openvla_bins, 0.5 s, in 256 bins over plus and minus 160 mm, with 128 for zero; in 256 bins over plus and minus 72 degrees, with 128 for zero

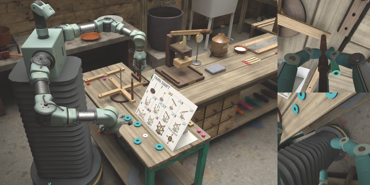R -126 197 1530, 4 37 93, -48 82 -30, 102, tips 0 -85 146, 20 12 147, -60 34 147. L 9 -173 2063, 1 83 56, 11 -55 83, 9, tips 0 11 146, 11 -7 146, -11 -7 146. Base. Camera 1959, -1 -83 -56

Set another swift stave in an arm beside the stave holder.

128 128 128 128 128 128 183 128 128 128 128 128 128 128 128 128 128 128 128 128 128 128 31 128 151 140 154 112 147 100 112 148 128 128 128
